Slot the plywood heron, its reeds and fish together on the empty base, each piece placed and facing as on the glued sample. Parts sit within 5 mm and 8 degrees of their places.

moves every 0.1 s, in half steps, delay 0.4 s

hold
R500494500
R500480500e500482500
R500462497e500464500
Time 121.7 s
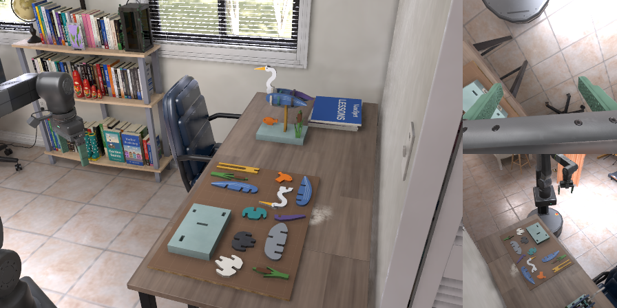C532 R372666520500600500426500568110e340584436

R500454497e498454499
R501454498e500456500
R500460500e502458501
R500474500e500468503
hold
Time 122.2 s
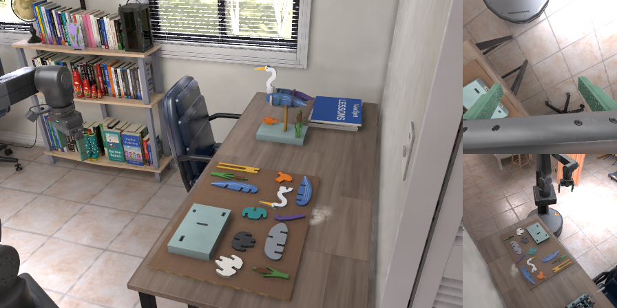C532 R372660520500600500426500568110e340581436

hold
hold
hold
hold
B501501498
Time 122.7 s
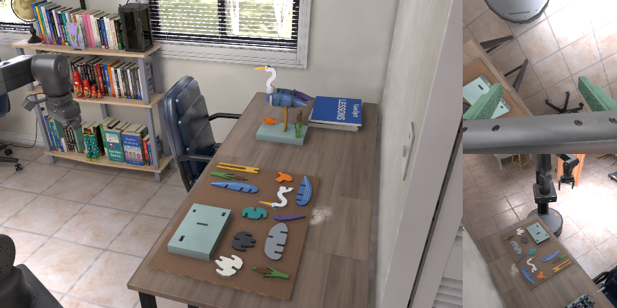C532 R372653520500600500426500568110e340572436

B504505491
B508511481
B514517470
R499502502 B519522459
B523527450
B527531442
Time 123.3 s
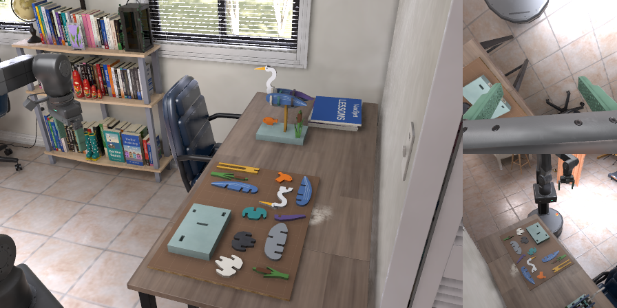C532 R373653520500600500428500569110e340572437

B530534435
B533537428
B535539424
B537541422
B537541421
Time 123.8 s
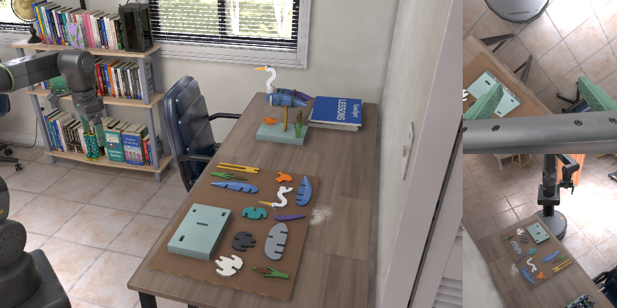C532 R389653529500600500441500581110e341572451

B537541421
B536540422
B535539426
B532536431
B529533437
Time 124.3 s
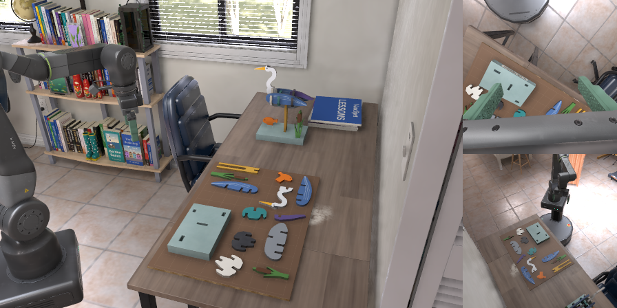C532 R417653536500600500467500594110e348572475

B525529445
B521525454
B517520463
B512514473
B507508484
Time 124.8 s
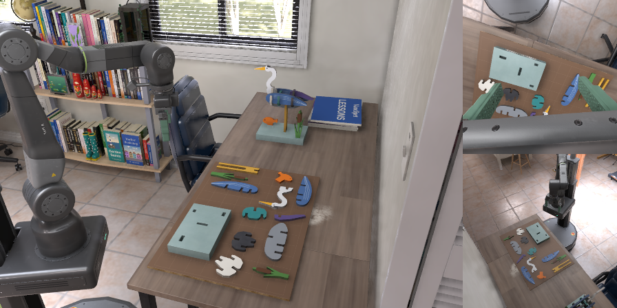C532 R443653536500600500492500600110e362572494

B503504492
B504508487
B509518471
B515529453
B520536442
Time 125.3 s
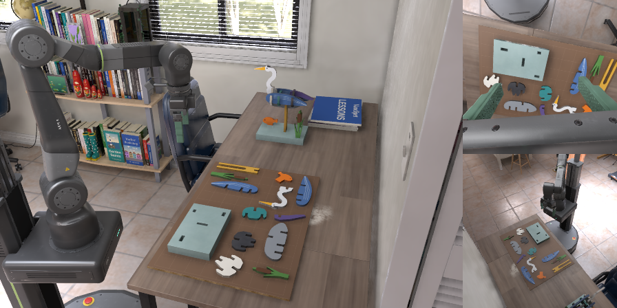C532 R454653533500600500503500600110e370572502

B522538437
B521537439
B518532447
B513523461
B507512479
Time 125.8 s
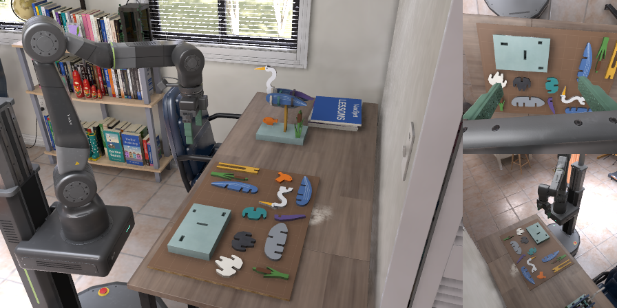C532 R465653530500600500518500598110e376572510

hold
hold
hold
hold
hold
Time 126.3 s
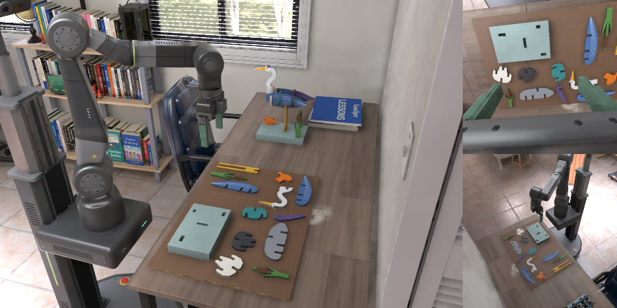C532 R477653525500600500532500595110e387572520

hold
R501502497
R505512488
R513526477497502499489
R526542468496500497500
R537552459496498493460
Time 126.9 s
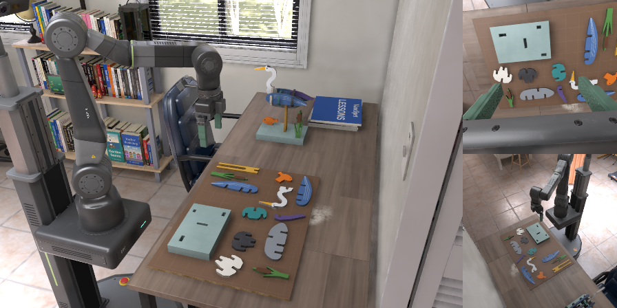C532 R476653525500600500532500595110e387572520

R544560451496496488460
R550566446496494484460
R549570444496494484463
R546572441497496486500
R540572440496500488500
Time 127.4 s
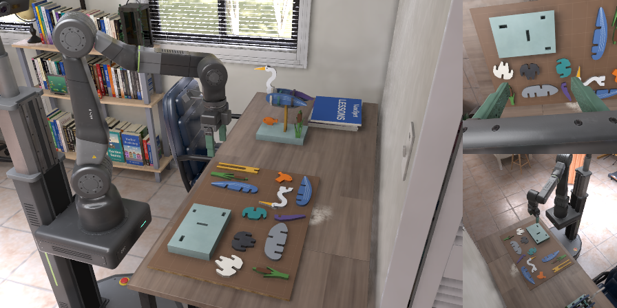C532 R482662519502600498532501595078e393572521

R537572439497502490500
R533574439497502490500
R532574437496502493500
R532574437496502493500
R529574436498504492500
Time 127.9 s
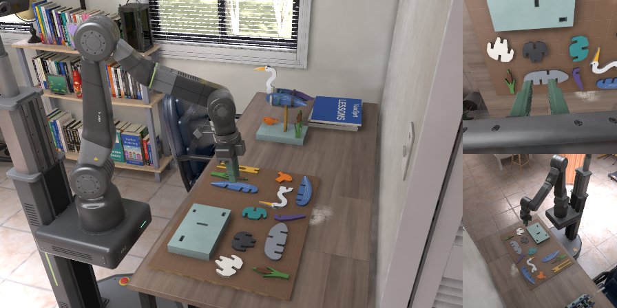C532 R494681504514599495529500596023e408575520

R527572436498504492500
R525570437498504492500
R523566442498504492500
R519562447496504493500
R516554455497504495500
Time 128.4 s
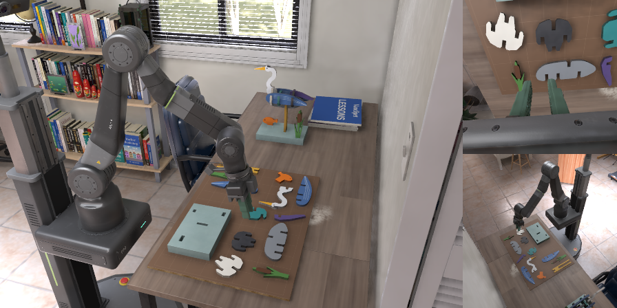C532 R503701487520598493531501595023e427582514

R512546464499502494500
R509538475499500494500
R503530485497498495500
R502516495
R499504498
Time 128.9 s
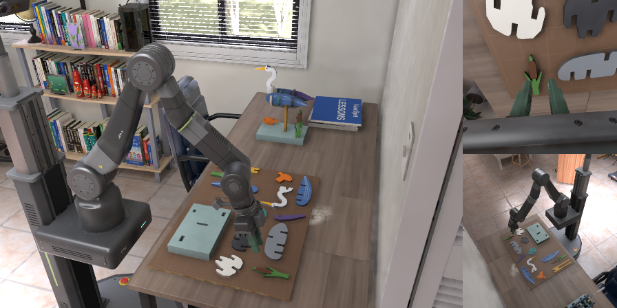C532 R510719472526596490534500594023e442591506

hold
hold
hold
hold
hold
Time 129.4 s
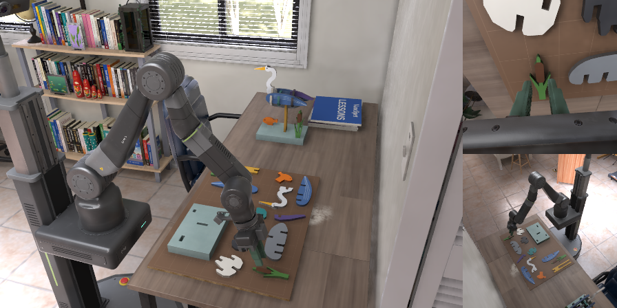C532 R511726468529595489533500594023e447595502

R496498502
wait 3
R500512500
R502526499502500499500
R502534499
R498532501
R498526501
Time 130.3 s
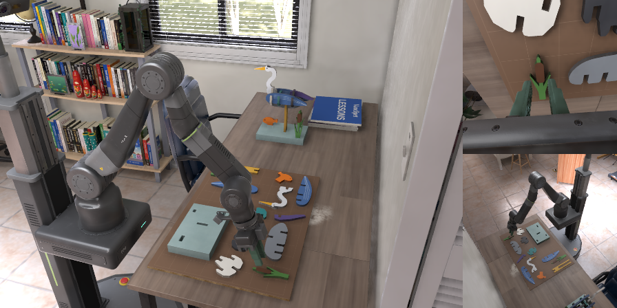C532 R511726468529595489533500594023e447595503

R498522501
R498514501
R498508501
R498504501
hold
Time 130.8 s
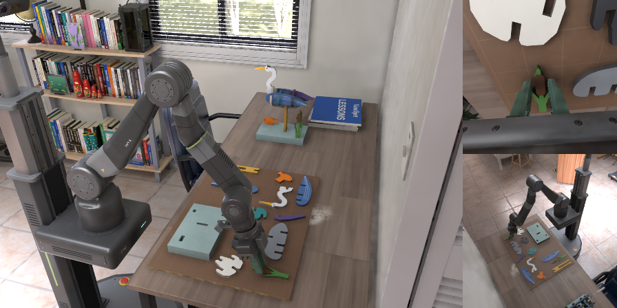C532 R511734468529595490533499594023e452600501

hold
R498498501500500500477
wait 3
R499498498
hold
hold
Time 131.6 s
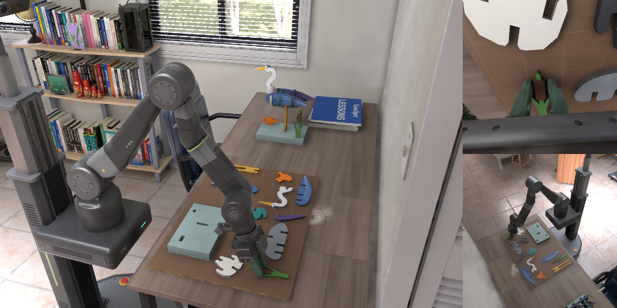C532 R511736468529595490533499594023e454601501

R498498501
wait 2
R496484502501500502500
R494470506502500508500
R481460519505500518500
R468456533510500527500
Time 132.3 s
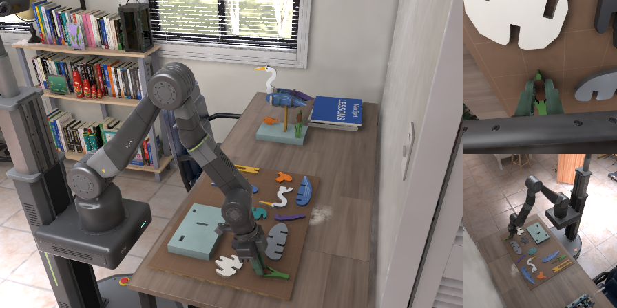C532 R511736468529595490533499594014e454601501

R456450549513500532500
R448448560512500535500
R443450567512498535500
R440452571513498536500
R439458572513500536500
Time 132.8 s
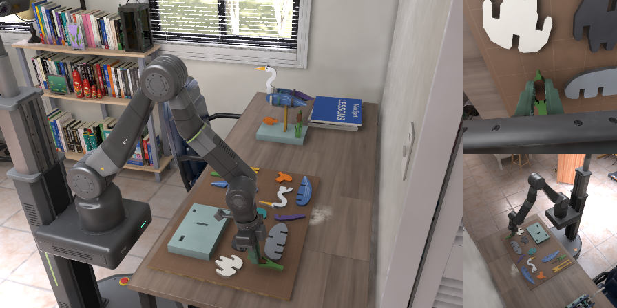C532 R507727473515599495534500594014e449597503

R439464572512500535500
R439470572512500535500
R439474572513498536500
R440480571515498535500
R441484568515500535500
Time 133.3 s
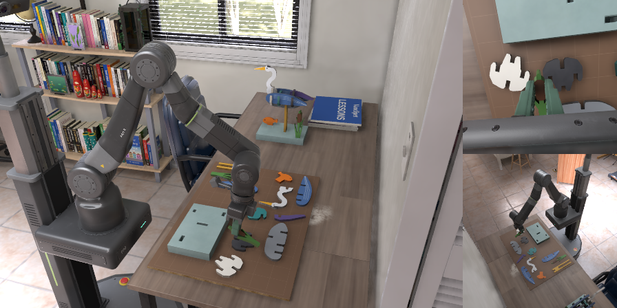C532 R491715491483598506533500594014e442590511

R444486564513500536500
R447488563512500535500
R451490561512500535500
R453490557512500535500
R457492551514500534500
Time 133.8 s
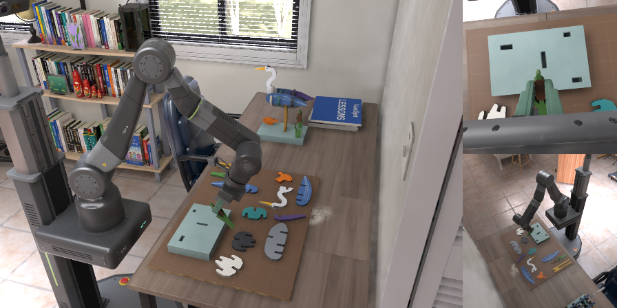C532 R476709509453587516532500595014e442590517

R460492544514500534500
R465492540512498535500
R471492534512498535500
R476496527512500535500
R482500521513500532500
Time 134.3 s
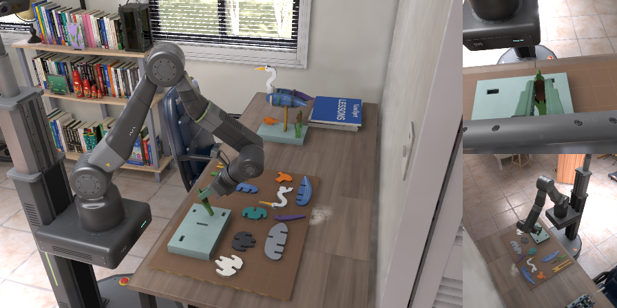C532 R464706524429566524532499595014e448594522

R486508512510500527500
R489514506506500519500
R494512501504500512500
hold
hold
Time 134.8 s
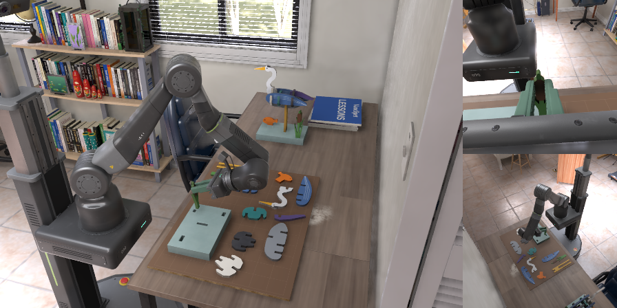C532 R458706532412538529531499595014e459604526

hold
hold
hold
hold
hold
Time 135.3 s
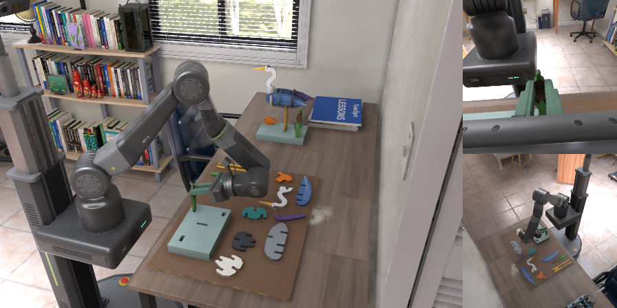C532 R457708533410531530531499595014e464609526

R497500499
R496504497
R496506497
R499508498
R499508498
R497510499
R497510499
R498510501
R498508501
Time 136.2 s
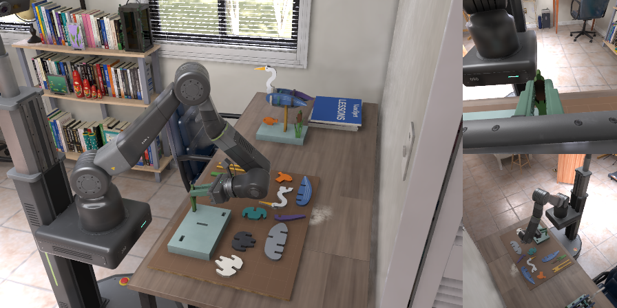C532 R457709532410531530531499595014e464610526

R497508499
R499510498
R499510498
R497508499
R497506499
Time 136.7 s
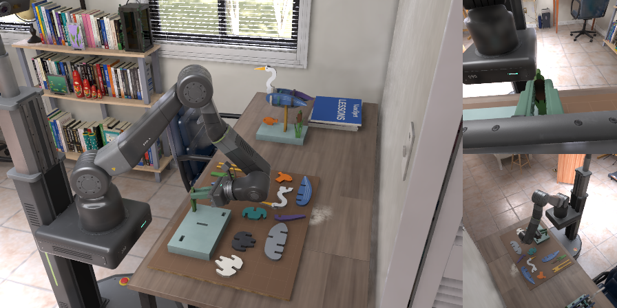C532 R457712533410531530531499595014e466612526

R498504501
hold
hold
hold
R497498499500500500510
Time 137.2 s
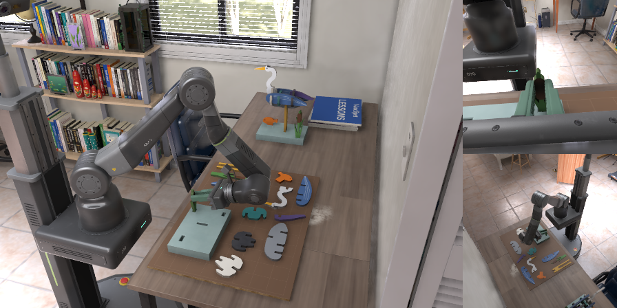C532 R457715532410531530531499595014e467614526

R497498499500500500509
hold
hold
hold
hold
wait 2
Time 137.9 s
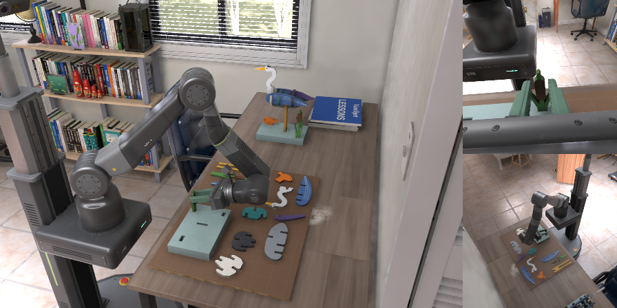C532 R457715533409531530531500595024e468614526

R515494494
R529490491
R536492503498500492500
R536496524495500482503
R542500552493502474500
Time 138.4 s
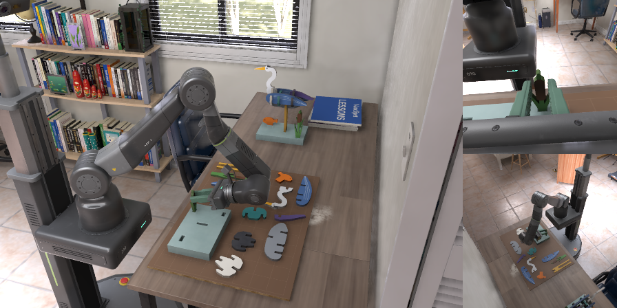C532 R457715533410530530531499595023e468614526

R552502574490502469506
R554504587489500467500
R552508592489500467500
R550510593490502469500
R548510592490502469500
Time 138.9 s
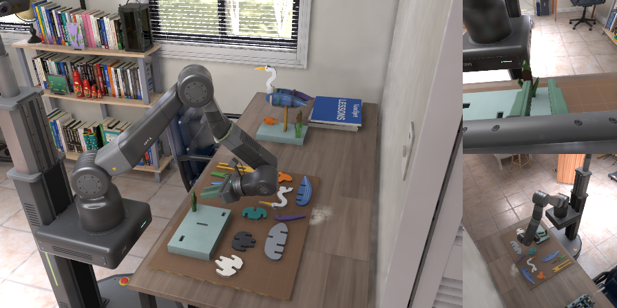C532 R467714537414541529531499595025e466612529

R548512592489502467500
R546514593489502467500
R542514586491500471500
R537516578492500473500
R531518565493502474500
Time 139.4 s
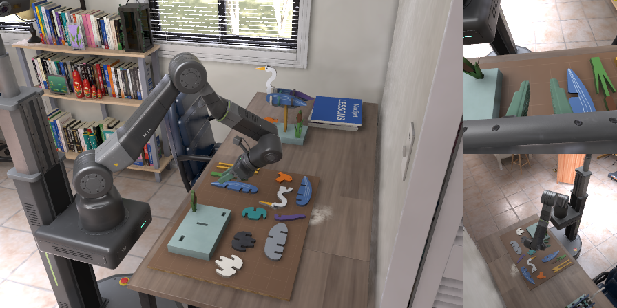C532 R481716562430567523531500595029e459608543

R525520555493502479500
R517524536496500484500
R510524522499500489500
R502514508
R498504501
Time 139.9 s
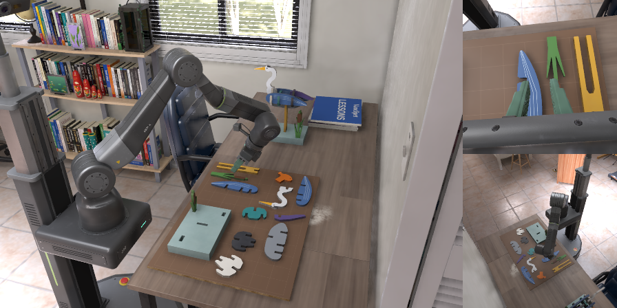C532 R493720584450585517532500595029e454608556

hold
hold
R496512497
R496528497500498500500
R496534497
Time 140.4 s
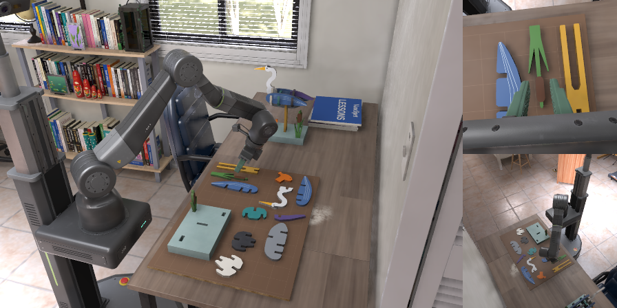C532 R496725590457589515532499595029e454611560

R496530497
R496524497
R499520498
R499514498
R497508499
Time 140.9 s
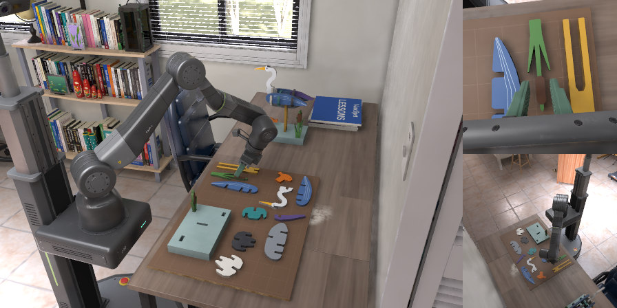C532 R495731590457589515531500595029e456613561

R497502499
hold
R497500499500500500471
hold
hold
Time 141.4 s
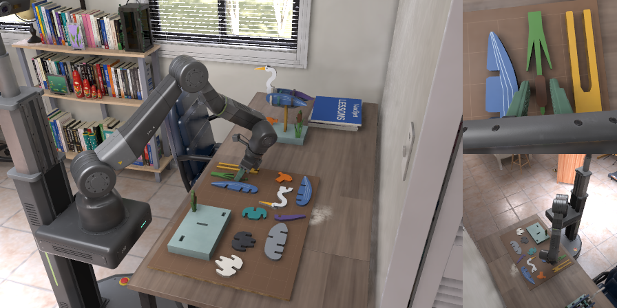C532 R495735590457589515531500595029e458616562

hold
hold
hold
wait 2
R499480498502500495500
R500464496505500488500
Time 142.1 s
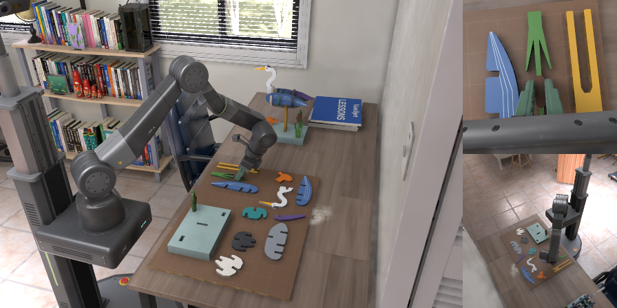C532 R495736590457589514531500595014e458616563

R499456489509502479500
R500456479513504470500
R498454471514506467500
R495452466513510466500
R495454462513512466500
R496456459511510467500
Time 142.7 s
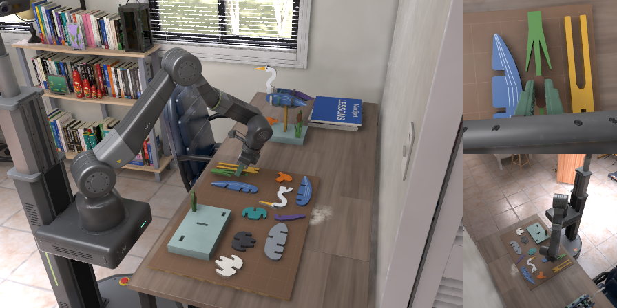C532 R495729588467592519532491594014e453609560

R496458459509510466500
R494460460509512466500
R493464458509514466500
R492468456506512465500
R492470456503512464500
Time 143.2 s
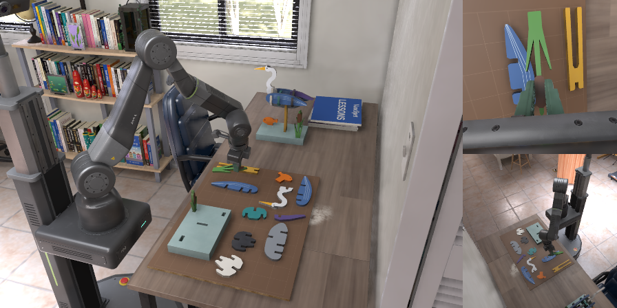C532 R495717579500595532533470589014e437592547

R492470456502512465500
R491474455499512464500
R490476453496510463500
R491480455494508467500
R492484459492508473500
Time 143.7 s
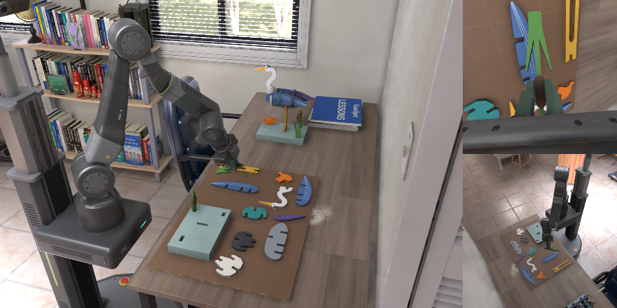C532 R493708568534587536531454583014e422581538

R490486460490508473500
R489484454485508472500
R485482447480510472500
R483482443476512472500
R483484443473512476500
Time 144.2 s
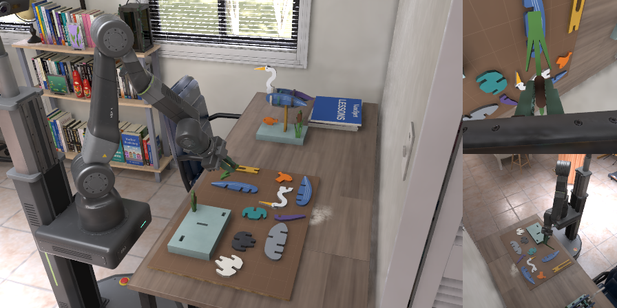C532 R491703556561574528523450583014e412577533

R483486443471512479500
R481488444469512480500
R483492448468512483500
R483496452467512489500
R486502457467514493500
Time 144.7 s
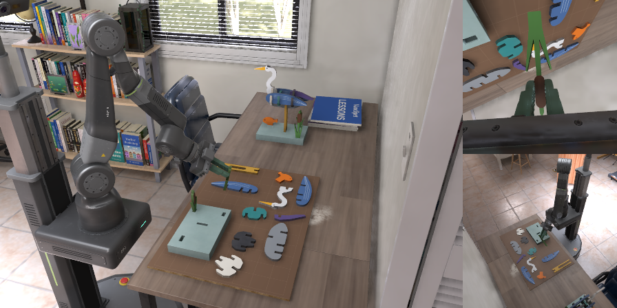C532 R487698542580560507520463591014e406575531

R489508467468512495500
R493518479472508499500
R496520488479506500500
hold
R499502498
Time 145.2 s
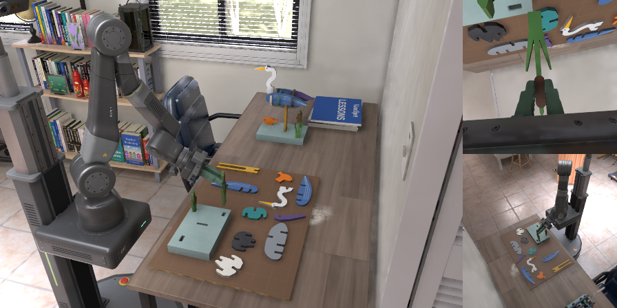C532 R483697529585549481528489596014e409576535

hold
hold
hold
R500504500
R500508500503500501500
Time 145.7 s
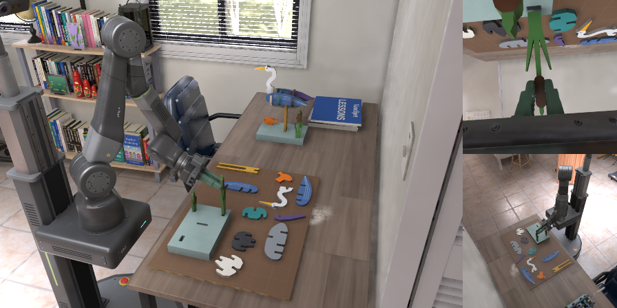C532 R482700527585545472531501595014e417580542

R499510498
R499510498
R499510498
R499510498
R499510498
R498510501
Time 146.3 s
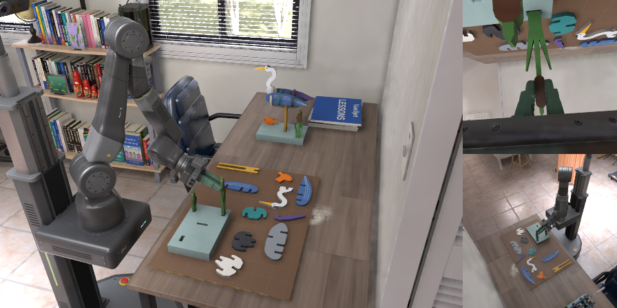C532 R482702527585546473531500595014e419581543

R498510501
R499510498
R499508498
R499508498
R497508499
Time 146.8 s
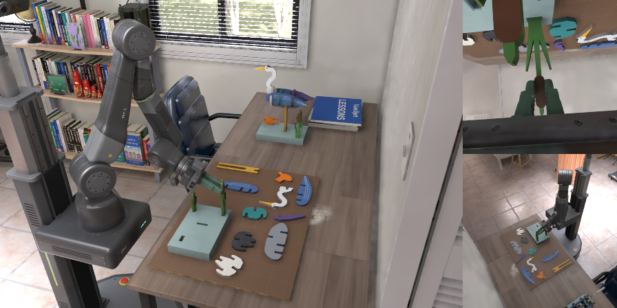C532 R482705527585546473531500595014e423584546

R497506499
hold
hold
R499500498501500502510
R499500498501500502509
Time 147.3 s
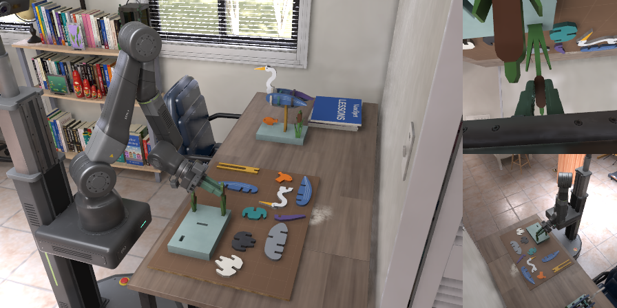C532 R482707527585546473531500595014e427586548

hold
R497500499500500500500
hold
hold
hold
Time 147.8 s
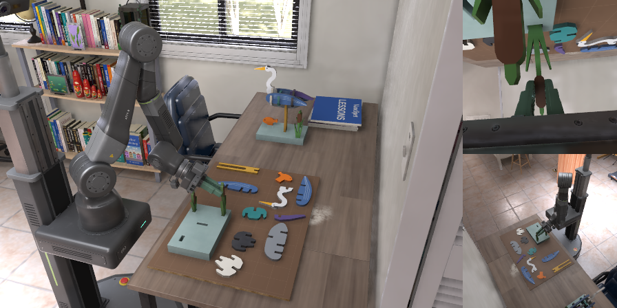C532 R482707527585546473531500595014e427586549

hold
hold
hold
R484490504
R469482510503498501500
R468480520513492502500
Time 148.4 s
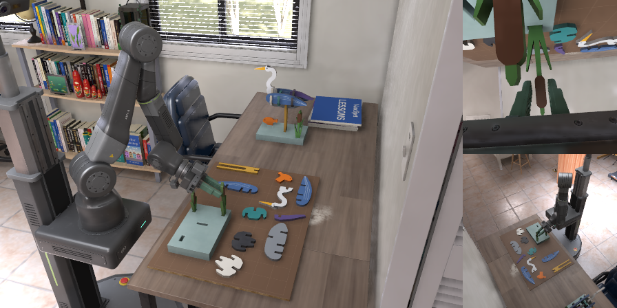C532 R482707527585546473531500595023e427586549

R478484530523486506505
R490488540529484507500
R501492547532484508513
R512494555533484510500
R520494562533486510514
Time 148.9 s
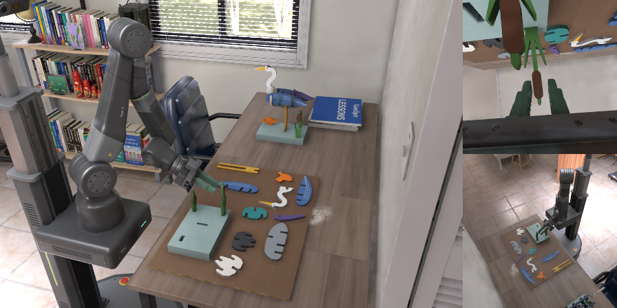C532 R477704531585549479527494596023e420583547

R525496568532486512500
R531498574529486516507
R535498577529488521500
R538500579527488524500
R541500580523488526500
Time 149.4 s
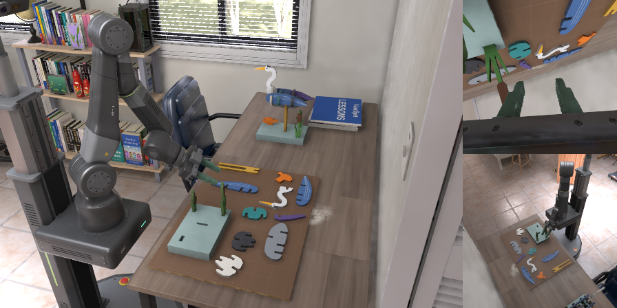C532 R479702545581558507515468593045e410577539

R540500578519488526500
R531500563514490522500
R523500542507492517500e518510517
R516500534503494514500
R515500537503494514500
